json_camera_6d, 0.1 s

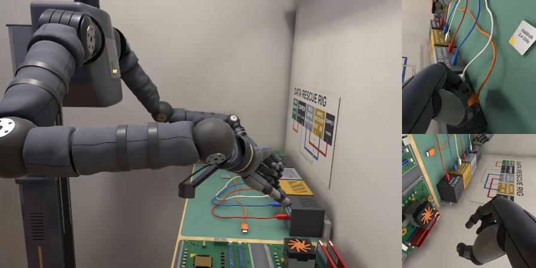R 163 123 623, 76 64 11, 5 -22 97, 16, tips 15 25 125, 15 69 126, 7 43 74, -10 40 66, -22 39 60. L 228 139 1312, 56 82 16, 5 -22 97, 5, tips 16 -33 124, 15 -61 126, 7 -45 62, -10 -43 56, -22 -42 51. Base. Camera 466, 2 -97 -22
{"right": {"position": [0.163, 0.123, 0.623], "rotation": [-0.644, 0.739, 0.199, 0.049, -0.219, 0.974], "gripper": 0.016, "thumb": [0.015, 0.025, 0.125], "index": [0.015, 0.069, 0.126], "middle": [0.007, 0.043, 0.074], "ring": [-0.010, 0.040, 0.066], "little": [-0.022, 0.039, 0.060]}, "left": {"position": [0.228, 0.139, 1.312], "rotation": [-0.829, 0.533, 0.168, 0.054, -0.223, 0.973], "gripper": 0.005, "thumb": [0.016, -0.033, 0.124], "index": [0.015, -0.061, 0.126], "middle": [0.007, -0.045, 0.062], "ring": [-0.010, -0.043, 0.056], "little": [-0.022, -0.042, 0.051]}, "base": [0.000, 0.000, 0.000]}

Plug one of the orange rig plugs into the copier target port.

{"right": {"position": [0.163, 0.123, 0.623], "rotation": [-0.644, 0.739, 0.199, 0.049, -0.220, 0.974], "gripper": 0.017, "thumb": [0.015, 0.024, 0.125], "index": [0.015, 0.069, 0.126], "middle": [0.006, 0.043, 0.073], "ring": [-0.010, 0.041, 0.065], "little": [-0.021, 0.039, 0.060]}, "left": {"position": [0.231, 0.139, 1.312], "rotation": [-0.824, 0.541, 0.168, 0.054, -0.221, 0.974], "gripper": 0.000, "thumb": [0.017, -0.048, 0.119], "index": [0.018, -0.045, 0.120], "middle": [0.007, -0.045, 0.063], "ring": [-0.011, -0.043, 0.056], "little": [-0.022, -0.042, 0.051]}, "base": [0.000, 0.000, 0.000]}
